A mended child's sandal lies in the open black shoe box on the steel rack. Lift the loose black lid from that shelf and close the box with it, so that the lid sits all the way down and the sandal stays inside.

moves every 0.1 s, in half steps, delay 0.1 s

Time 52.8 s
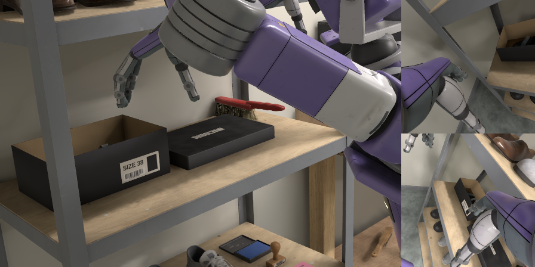C518 R538550551500600500400500507096t515488623i521606624m504606625r487607622e595549598 L480560489500600500600500493096t515512623i521394624m504394625r487393622e503520411

hold
R510508510500504497500e517510497
R525522527497508493500e558522485
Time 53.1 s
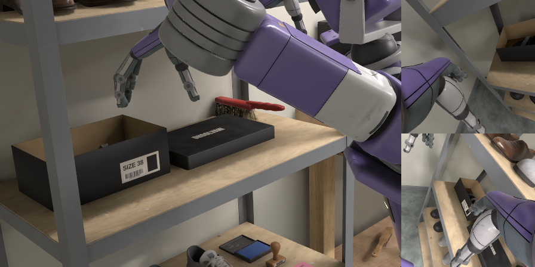C518 R538551551500600500400500508096t515488623i521606624m504606625r487607622e595549598 L480560489500600500600500493096t515512623i521394624m504394625r487393622e503520411

R539538545496512492500e608534462
R547550558493512493500e622552447
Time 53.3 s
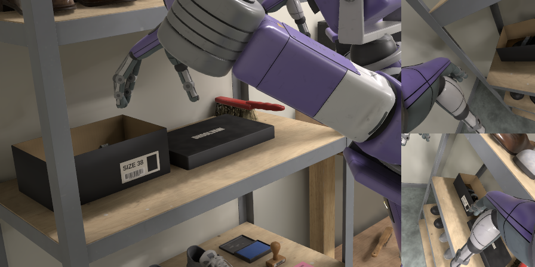C518 R542554555503600499401504511096t515488623i521606624m504606625r487607622e601551597 L480560489500600500600500493096t515512623i521394624m504394625r487393622e503520411

R549566569490514493500
R541578576489514495500
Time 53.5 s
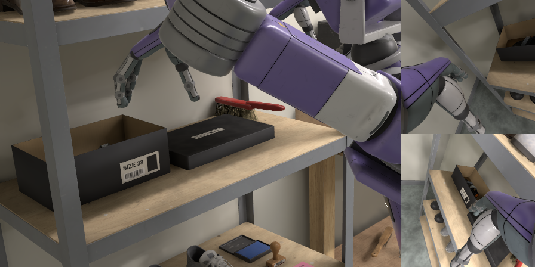C518 R547560561506600495401507516096t515488623i521606624m504606625r487607622e615556591 L481560489500600500600500493096t515512623i521394624m504394625r487393622e503520411

R528590581491514499500e565592441
R512598580496514499500e541582450
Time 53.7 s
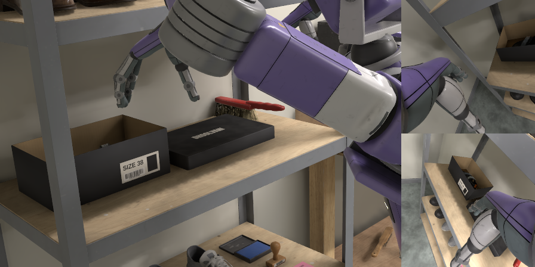C518 R551569570507599490403509521096t515488623i521606624m504606625r487607622e625566584 L480560489500600500600500493096t515512623i521394624m504394625r487393622e503520411

R491600575503516500500
R472602571509518501500
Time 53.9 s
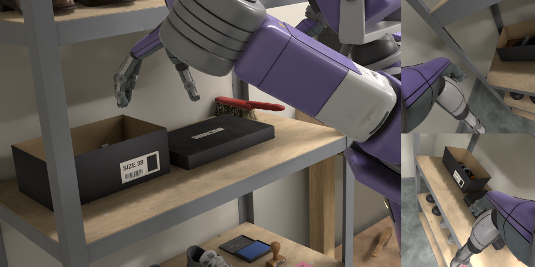C518 R552580578506599488404509526096t515488623i521606624m504606625r487607622e629575578 L481560489500600500600500493096t515512623i521394624m504394625r487393622e503520411

R455596569513518502500
R447588570518516503500
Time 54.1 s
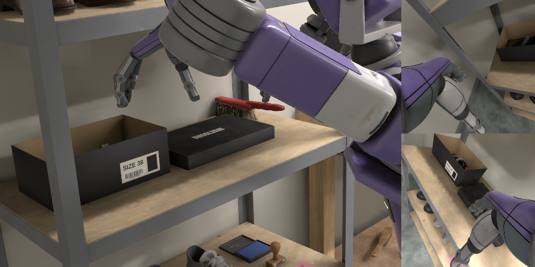C518 R548591586504599490406508532096t515488623i521606624m504606625r487607622e632580575 L480560489500600500600500493096t515512623i521394624m504394625r487393622e503520411

R443574580518514503500
R439558592518514503500
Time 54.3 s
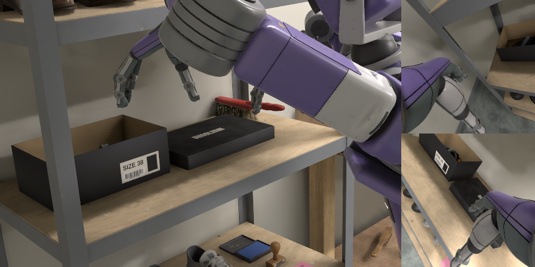C518 R542601594503600495408505538096t515488623i521606624m504606625r487607622e631581575 L480560489500600500600500493096t515512623i521394624m504394625r487393622e503520411

R435536601513514499500
R429518606507516497500e429476565
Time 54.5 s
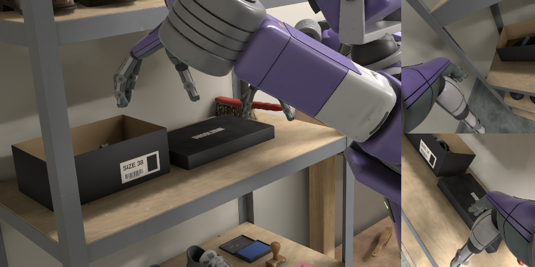C518 R536606604503600500410502543096t515488623i521606624m504606625r487607622e628580579 L481560489500600500600500493096t515512623i521394624m504394625r487393622e503520411

R417506598501520498500e413476566
R403504588501526498500e399470565
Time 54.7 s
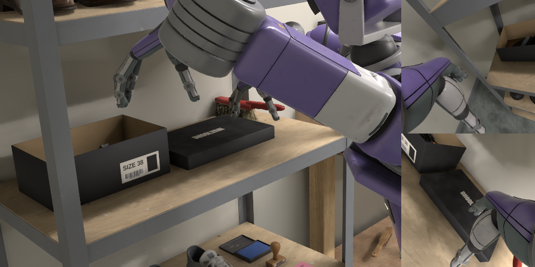C518 R528608615504600500413504548096t515488623i521606624m504606625r487607622e620577586 L480560489500600500600500493096t515512623i521394624m504394625r487393622e503520411

R393514574502532501500e398462557
R387530562504538505500e396464546
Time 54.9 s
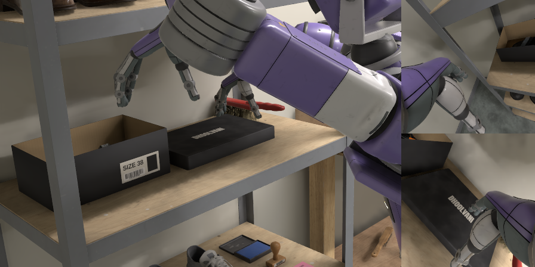C518 R517609624505600499418504557096t515488623i521606624m504606625r487607622e610574593 L481559489500600500600500493096t515512623i521394624m504394625r487393622e504520411

R400536547506536509500
R423532531506528509500
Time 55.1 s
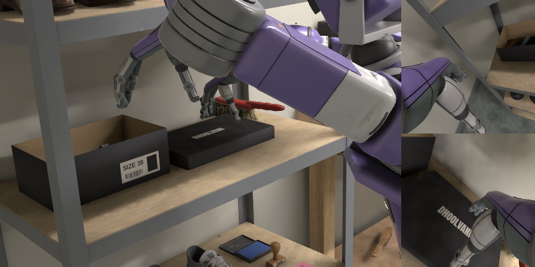C518 R506613630503600499427503568096t515488623i521606624m504606625r487607622e599570598 L480560489500600500600500493096t515512623i521394624m504394625r487393622e503520411

R453522518504518508500
hold
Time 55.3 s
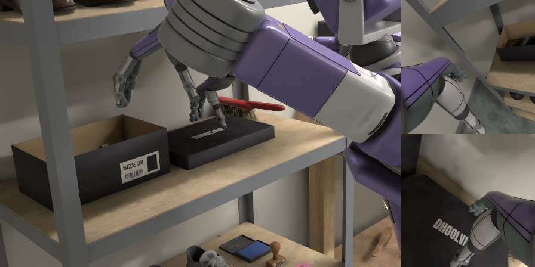C518 R499616633500600501433500574096t515488623i521606624m504606625r487607622e591568600 L480560489500600500600500493096t515512623i521394624m504394625r487393622e503520411

R494500501
hold
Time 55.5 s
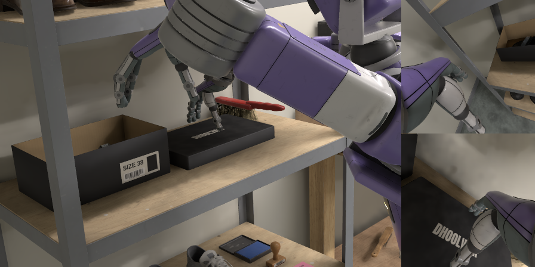C518 R498617634499600501434498576096t515488623i521606624m504606625r487607622e589567601 L480560489500600500600500493096t515512623i521394624m504394625r487393622e503520411

hold
R498500499
R498500499
R497500498
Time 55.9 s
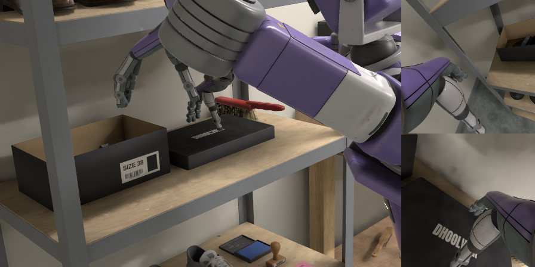C518 R497617634499600502434498576096t515488623i521606624m504606625r487607622e589567601 L480560489500600500600500493096t515512623i521394624m504394625r487393622e503520411

hold
hold
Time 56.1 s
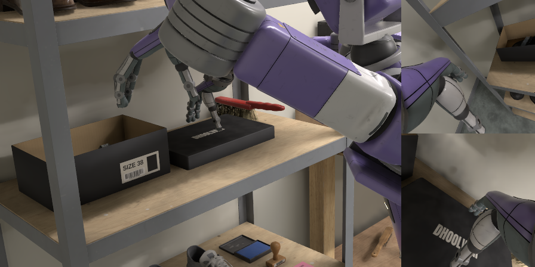C518 R497617634499600502434498575096t515488623i521606624m504606625r487607622e588567601 L480560489500600500600500493096t515512623i521394624m504394625r487393622e503520411

R500502500
R500512500
R500524500
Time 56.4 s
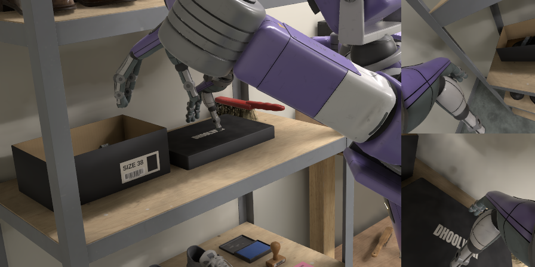C518 R497617634499600502434498575096t515488623i521606624m504606625r487607622e588567601 L480560489500600500600500493096t515512623i521394624m504394625r487393622e503520411

R499522502500502500500
R501514498
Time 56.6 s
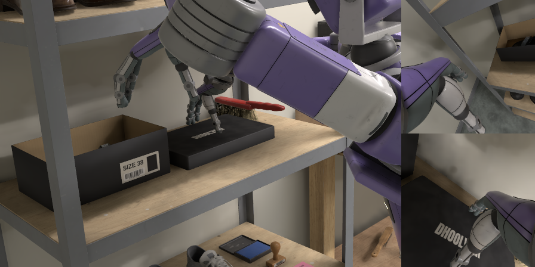C518 R497620634499600502434498575096t515488623i521606624m504606625r487607622e588567601 L480560489500600500600500493096t515512623i521394624m504394625r487393622e503520411

R516506482
R533504464
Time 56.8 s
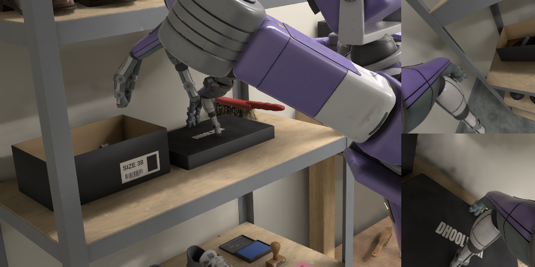C518 R497621633498600502435498576096t515488623i521606624m504607625r487607622e590567601 L480560489500600500600500493096t515512623i521394624m504394625r487393622e503520411

R545504451e548522485
R550504445
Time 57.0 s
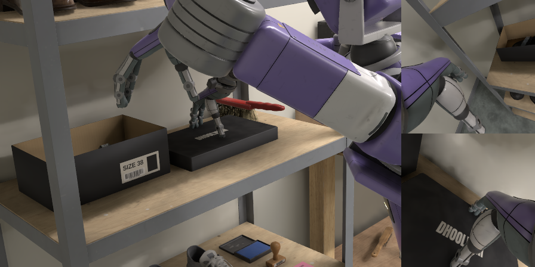C518 R500621630498600502435497576096t515488623i521606624m504607625r487607622e592567600 L480560489500600500600500493096t515512623i521394624m504394625r487393622e503520411

R550504440
R553504440
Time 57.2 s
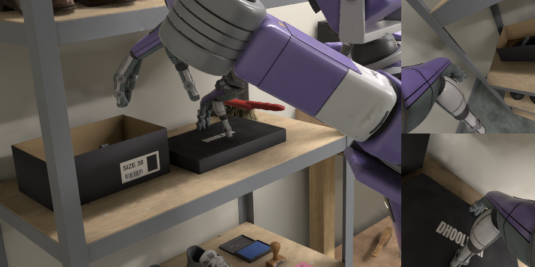C518 R505621624498600502435497576096t515488623i521606624m504607625r487607622e598570598 L480560489500600500600500493096t515512623i521394624m504394625r487393622e503520411

R553504440
R553504440m500499500e553514474
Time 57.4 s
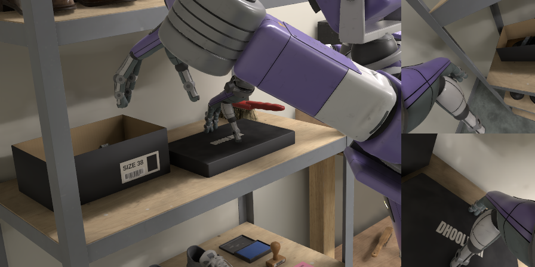C518 R511621618498600502435497576096t515488623i521606624m504607625r487607622e603571596 L480560489500600500600500493096t515512623i521394624m504394625r487393622e503520411

R550504445e549514473
R543504450t501499500e542512476
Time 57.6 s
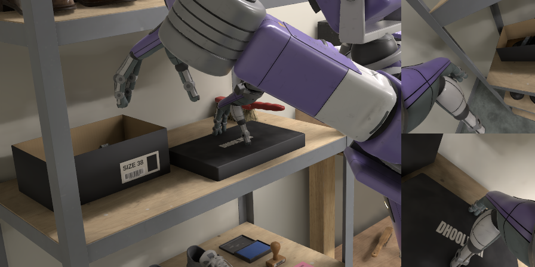C518 R518621610498600502435497576096t515488623i521606624m504607625r487607622e612573592 L480560489500600500600500493096t515512623i521394624m504394625r487393622e503520411

R532504462
R523502475
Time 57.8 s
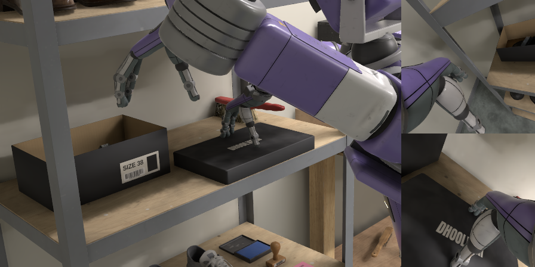C518 R521621606498600502435497576096t515488623i521606624m504606625r487607622e614574591 L481560489500600500600500493096t515512623i521394624m504394625r487393622e504520411

R514490488
R505478496
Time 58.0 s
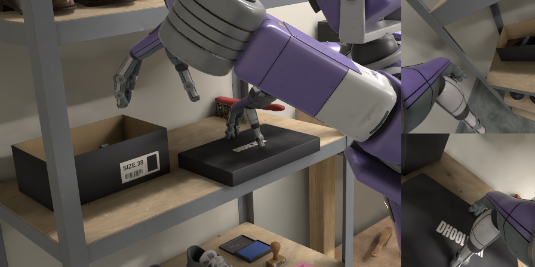C518 R524621603499600502435498576096t515488623i521606624m504606625r487607622e617574589 L480560489500600500600500493096t515512623i521394624m504394625r487393622e503520411

R501482498
Rt499500500
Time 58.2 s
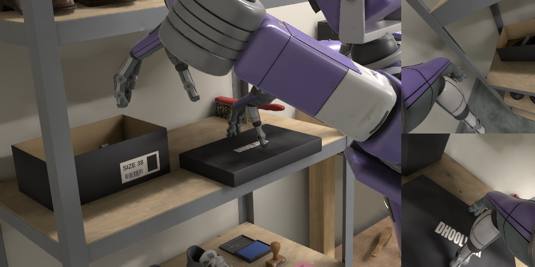C518 R524619602499600502435498576096t516488623i521606624m504606625r487607622e617573589 L480560489500600500600500493096t515512623i521394624m504394625r487393622e503520411

hold
hold
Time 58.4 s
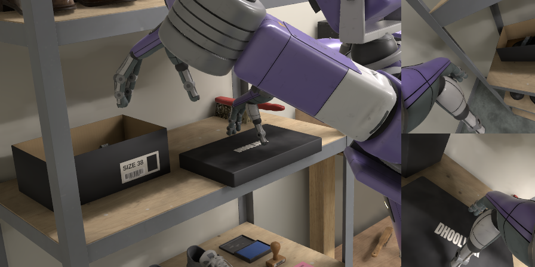C518 R524618602499600502435498576096t515488623i521606624m504606625r487607622e617573589 L480560489500600500600500493096t515512623i521394624m504394625r487393622e503520411

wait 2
R499498502
R500498503
hold
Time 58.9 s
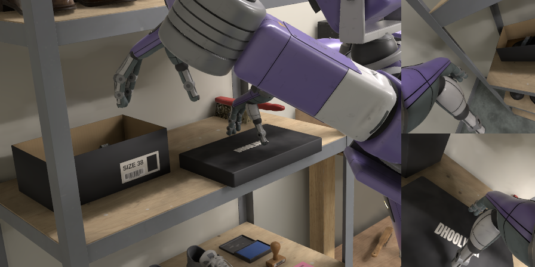C518 R524618602499600502435498576096t515488623i521606624m504606625r487607622e616573589 L480560489500600500600500493096t515512623i521394624m504394625r487393622e503520411

hold
hold
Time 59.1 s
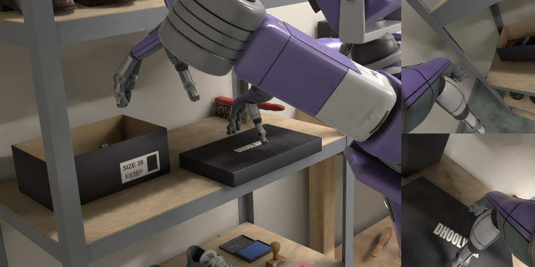C518 R524618603499600502435498576096t515488623i521606624m504606625r487607622e617573589 L480560489500600500600500493096t515512623i521394624m504394625r487393622e503520411

R495494469487508498500t500505501i500495501m500494500r500494500
R488488435469520495500t500511501i500489501m500488500r500489500e463500525
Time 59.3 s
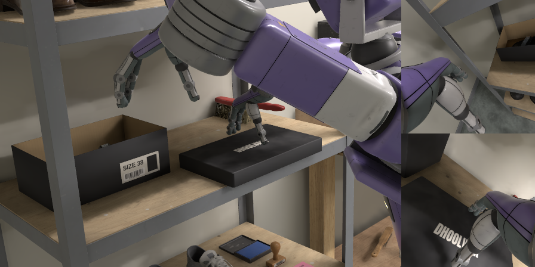C518 R524617602499600500436499577096t515488623i521606624m504606625r487607622e617573589 L480560489500600500600500493096t515512623i521394624m504394625r487393622e503520411

R481482403455530490500t500511501i500488501m500487500r500488500e434496537
R478480383446534486500t500513500i500488500m500488500r500488500e422492540
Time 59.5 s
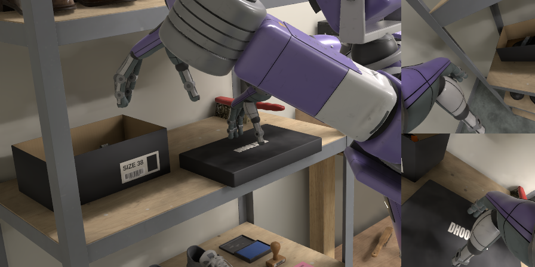C518 R523616593500599486443511582088t515495624i521597626m504598625r488599622e613573591 L481560489500600500600500493096t515512623i521394624m504394625r487393622e503520411

R478480373442536485500t500512500i500489500m500488500r500488500e417480537
R477482370440538484500i500494500m500493500r500493500e422480530
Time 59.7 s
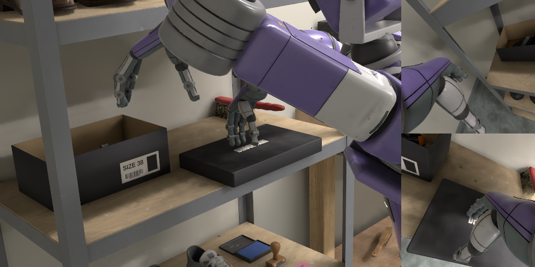C518 R520613578502594466455531584074t515502624i521591626m504591625r488592622e604572596 L480560489500600500600500493096t515512623i521394624m504394625r487393622e503520411

R478488369436540483500t500511500i500495500m500496500r500493500
R477494370433542484500t500502500i500499500m500498500r500498500
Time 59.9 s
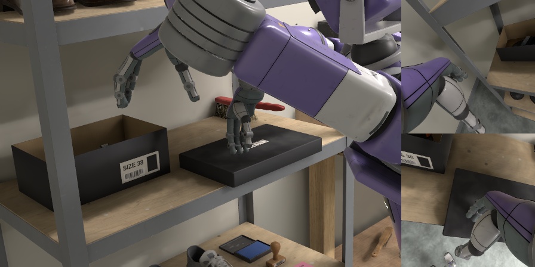C518 R518611563501584445470552580063t515508624i521586626m504586625r488586622e596570599 L480560489500600500600500493096t515512623i521394624m504394625r487393622e503520411

R477506370427546482500t500505500i500497500r500496500
R473512370422548478500t501517498i500489499m500493499r500498500
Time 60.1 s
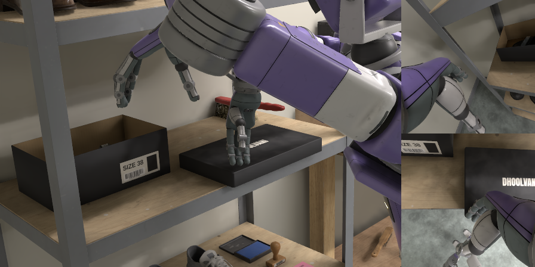C518 R515610548495567426486573567058t515511624i521585626m504585625r488584622e589567601 L480560489500600500600500493096t515512623i521394624m504394625r487393622e503520411

R471518379426548476500t500502500i500499500m500499500
R470524385430546474500t500497500i500499500m500499500
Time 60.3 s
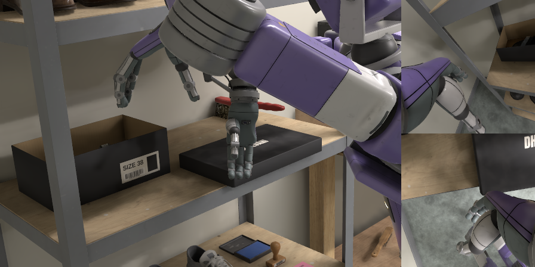C518 R512611533485545412503589545046t515520624i521579625m504581625r488583622e585566601 L480560489500600500600500493096t515512623i521394624m504394625r487393622e503520411

R470530397439540476500i500504501
R469532406446536476500i500501500
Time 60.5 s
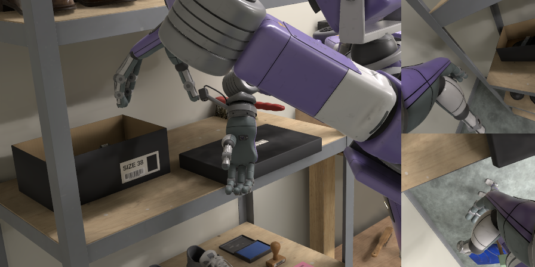C518 R508613521474524407518596520052t515515624i521581625m504582625r488582622e579564602 L480560489500600500600500493096t515512623i521394624m504394625r487393622e503520411

R470534412449536475500t500498500
R471536417451536475500
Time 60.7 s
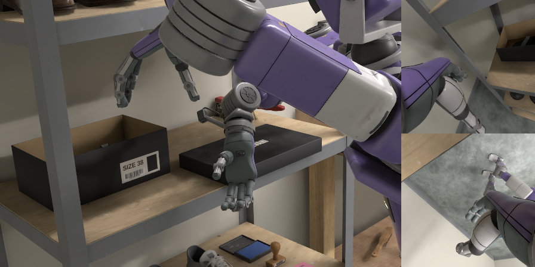C518 R504616511464509407528596498054t515513624i521582626m504582625r488582622e571564602 L480560489500600500600500493096t515512623i521394624m504394625r487393622e503520411

R474534430457534477500
R478532445464532482500
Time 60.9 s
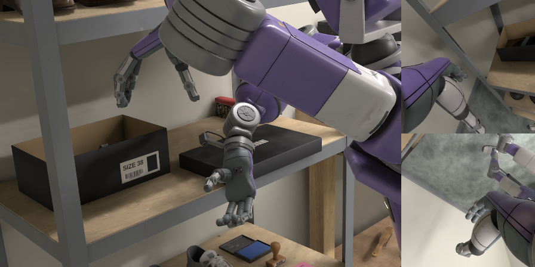C518 R501619502452497412535591478055t515512624i521582625m504582625r488582622e562565601 L480560489500600500600500493096t515512623i521394624m504394625r487393622e503520411

R485526462470528483500
R492518480473524486500
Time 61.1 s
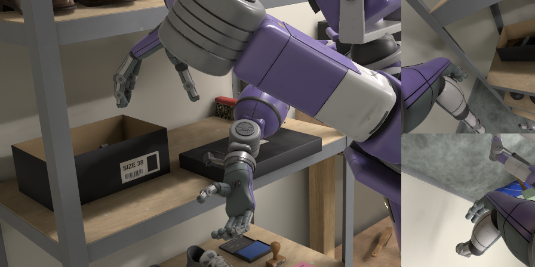C518 R498622497442490419538584462055t515512624i521582625m504582625r488582622e555569599 L480560489500600500600500493096t515512623i521394624m504394625r487393622e503520411

R497514488477520488500
R500510493478518489500
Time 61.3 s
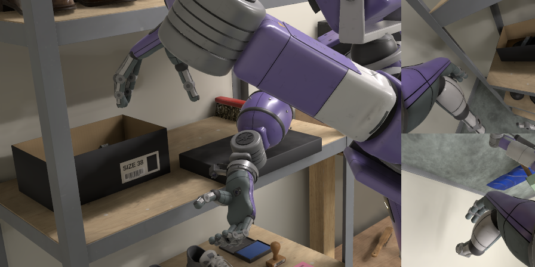C518 R497623495435486426539578451055t515512624i521582625m504582625r488582622e555576598 L480560489500600500600500493096t515512623i521394624m504394625r487393622e503520411

R502506497477518488500
R504506501475518487500
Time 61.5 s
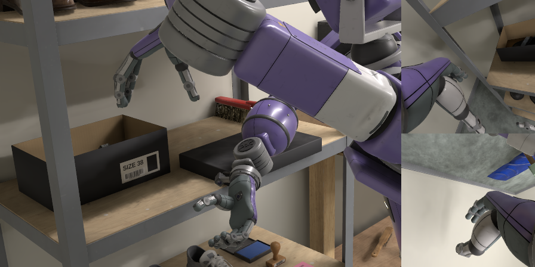C518 R497624495430482431539572442055t515512624i521582625m504582625r488582622e558581598 L480560489500600500600500493096t515512623i521394624m504394625r487393622e503520411

R505506506475516487500
R507504510475518487500
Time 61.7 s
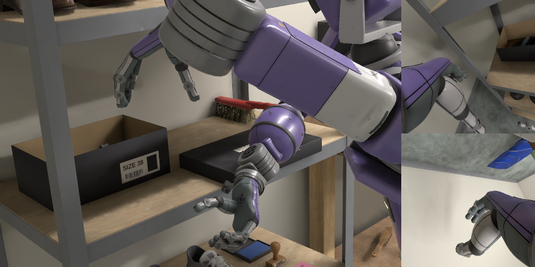C518 R498624495424480438538564433055t515512624i521582625m504582625r488582622e563587597 L480560489500600500600500493096t515512623i521394624m504394625r487393622e503520411

R513502517470518486500
R518502523466518486500
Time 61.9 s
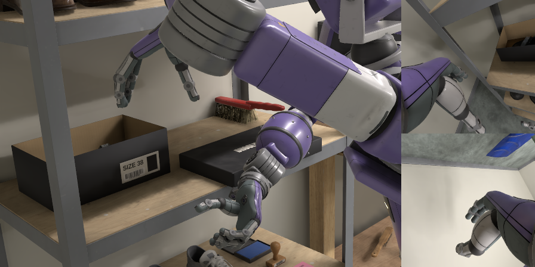C518 R499625498418478447536552423055t515512624i521582625m504582625r488582622e573593595 L480560489500600500600500493096t515512623i521394624m504394625r487393622e503520411

R524500535462520488500
R532500545455522490500e583516483
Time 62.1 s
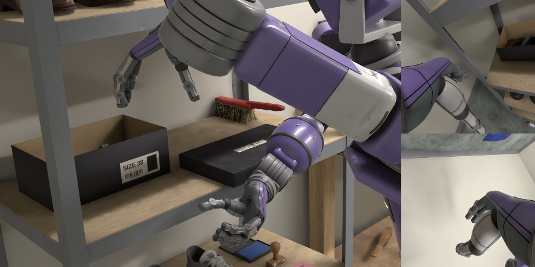C518 R500625500415476453534542416055t515512624i521582625m504582625r488582622e577595595 L480560489500600500600500493096t515512623i521394624m504394625r487393622e503520411

R540502561446524493500e586512480
R544500569441526497500e582512475
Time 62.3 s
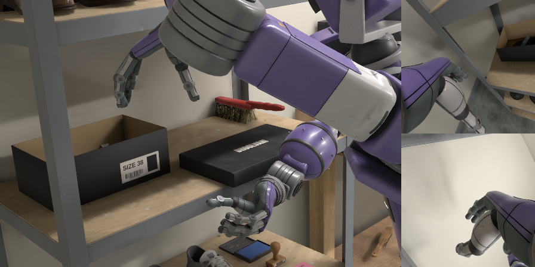C518 R504624506410472465528525407055t515512624i521582625m504582625r488582622e586597593 L480560489500600500600500493096t515512623i521394624m504394625r487393622e503520411

R552502579434530502500e581516467
R555504584432532505500
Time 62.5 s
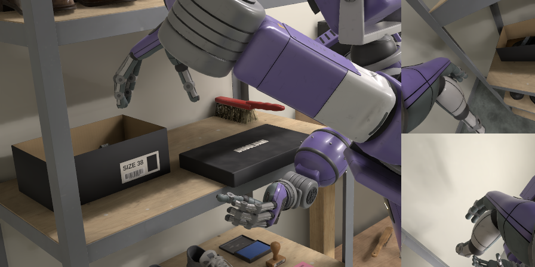C518 R509624515407467482518502402055t515512624i521582625m504582625r488582622e594597591 L480560489500600500600500493096t515512623i521394624m504394625r487393622e503520411

R559506586427536506500
R564506590420538509500
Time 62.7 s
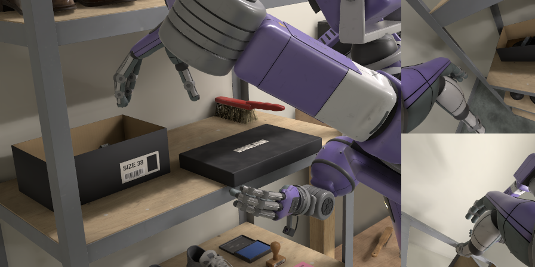C518 R515624526407464502507478403055t515512624i521582625m504582625r488582622e602599587 L480560489500600500600500493096t515512623i521394624m504394625r487393622e503520411

R571506597410540509500
R575504605403540509500e557518445
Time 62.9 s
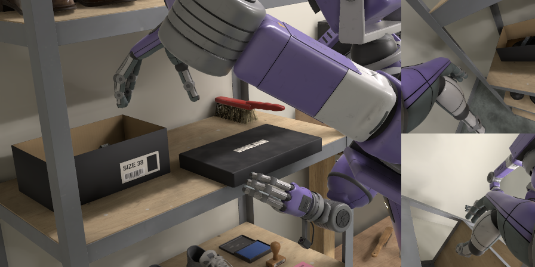C518 R524625540411468534491441420055t515512624i521582625m504582625r488582622e613604578 L480560489500600500600500493096t515512623i521394624m504394625r487393622e503520411

R576502606403538512500e548504458
R579504606406536514500
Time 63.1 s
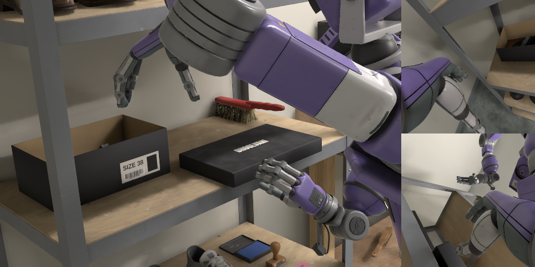C518 R530626550417478550485422440055t515512624i521582625m504582625r488582622e616604575 L481560489500600500600500493096t515512623i521394624m504394625r487393622e503520411

R575504601414532517500e555482461
R570502592426528521500e565480443
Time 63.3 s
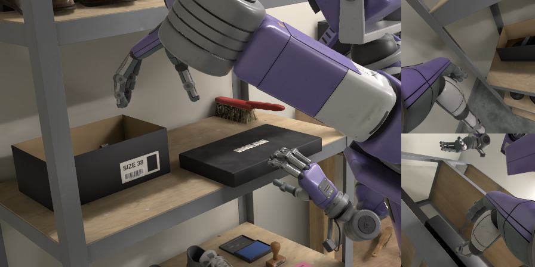C518 R539627562425494566483406471055t515512624i521582625m504582625r488582622e621602572 L480560489500600500600500493096t515512623i521394624m504394625r487393622e503520411

R554500568449522520500e556486442
R536500546468516517500e538492454
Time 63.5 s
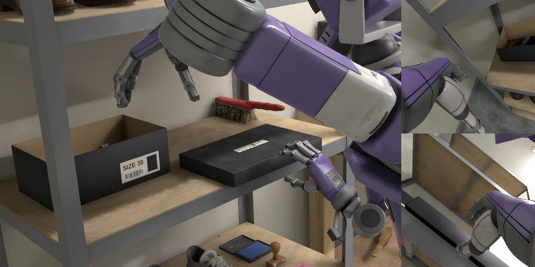C518 R547628572432506573488401496055t515512624i521582625m504582625r488582622e628600567 L480560489500600500600500493096t515512623i521394624m504394625r487393622e503520411

R513500524483508510500e516500474
R497500510
